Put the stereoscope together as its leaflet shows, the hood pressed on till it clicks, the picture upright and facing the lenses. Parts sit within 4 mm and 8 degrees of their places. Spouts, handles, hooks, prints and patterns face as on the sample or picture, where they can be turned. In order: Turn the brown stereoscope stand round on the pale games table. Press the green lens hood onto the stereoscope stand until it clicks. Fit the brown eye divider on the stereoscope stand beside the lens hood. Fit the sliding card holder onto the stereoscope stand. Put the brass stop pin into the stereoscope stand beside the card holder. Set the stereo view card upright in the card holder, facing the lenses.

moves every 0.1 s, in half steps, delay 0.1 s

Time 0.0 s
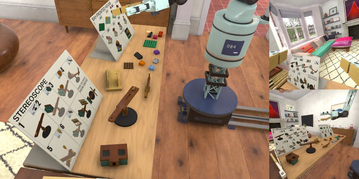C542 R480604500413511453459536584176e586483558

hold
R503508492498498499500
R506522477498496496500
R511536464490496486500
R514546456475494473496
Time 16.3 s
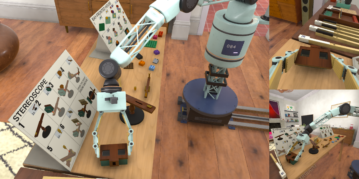C542 R480694374507564423401499490109e553583506

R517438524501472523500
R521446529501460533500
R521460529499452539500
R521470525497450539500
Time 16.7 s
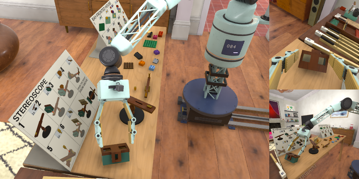C542 R484683379511566425409476465104e554570508

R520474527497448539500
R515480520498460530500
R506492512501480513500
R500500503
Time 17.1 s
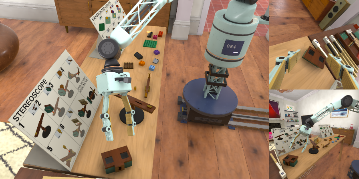C542 R487679383516567428429457444098e554566510

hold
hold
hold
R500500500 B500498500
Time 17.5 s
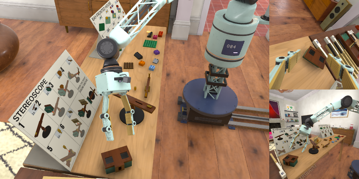C542 R487679383517567428429458444098e553567510

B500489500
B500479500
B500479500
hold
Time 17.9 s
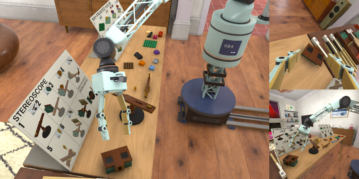C542 R479679385517567428429458444098e547567511

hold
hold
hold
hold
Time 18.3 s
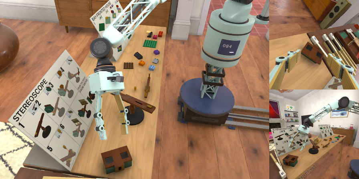C542 R480679384517567428429458444098e547567511

R495498489501506491504
R491500479504512481531
R490512483507520466500
R493522493508528454537
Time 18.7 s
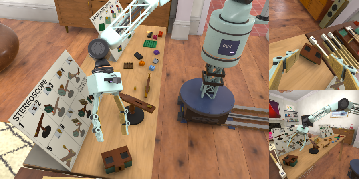C542 R479679382519568429422467447113e546571510

R495534497507530451500
R500540493506526457500
R503536490502516472500
R505526486
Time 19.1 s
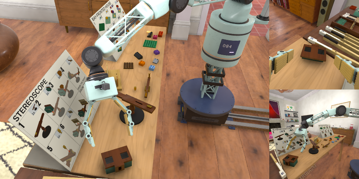C542 R478687380527565429407500464144e542592509

R504514491498502499500
hold
hold
hold
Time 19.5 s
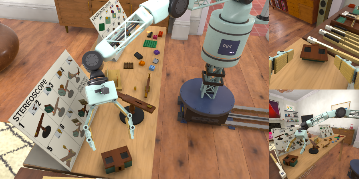C542 R479688379527564428406500465144e542593509

R504514483
R509526470
R513536465
R510530468
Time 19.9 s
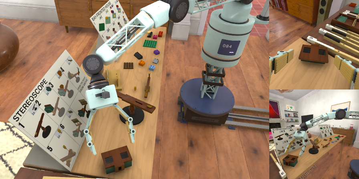C542 R481693374528565429407501464143e544602506

R508524471
R509524474
R507516480
R503512485
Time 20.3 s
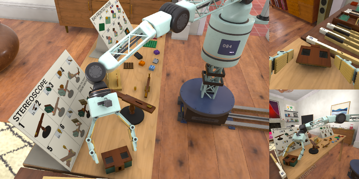C542 R482697369527565429407500464143e546612504

hold
R500502497
hold
R500500500498500499460
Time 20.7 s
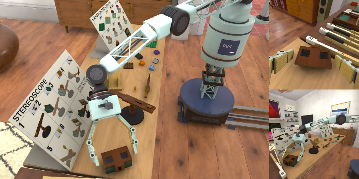C542 R483698368527565429407500465144e546614504

R500500500498500499460
R497500500500500500460
R500500500500500500461
hold
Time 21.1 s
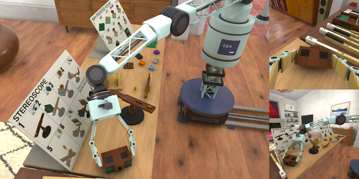C542 R482698368527564428407500464110e546615504

hold
hold
hold
hold
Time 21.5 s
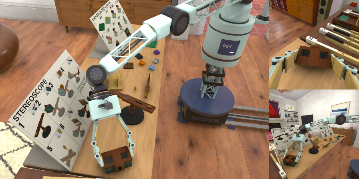C542 R483698368527564428406500465109e546614504

hold
R500480500
R502458504500498503500
R509438519501486513500
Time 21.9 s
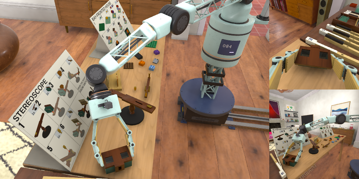C542 R483694368527563428407499464109e546609504

R516436529498472523500
R522444535495460531500
R522458535493452537500
R523468533489450539500
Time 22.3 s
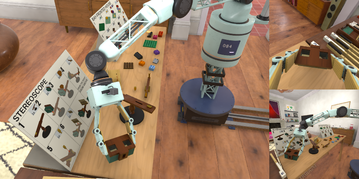C542 R486683375530567432421477443109e546589505

R521470532488450538500
R520472531488448538500
R519476528488448538500
R519478528486448537500
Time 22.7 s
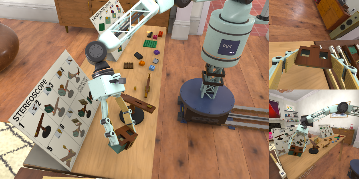C542 R490677382534569437458451424109e546579507

R519476528483450537500
R518478530485450536500
R518480530485448536500
R516480529485448536500
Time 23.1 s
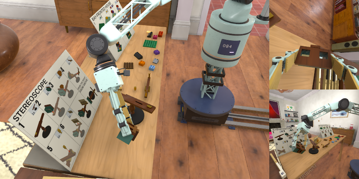C542 R494672388537571441503435424109e547570509

R519482528484448533500
R518480527482448532500
R516484529482448532500
R518484530481448531500
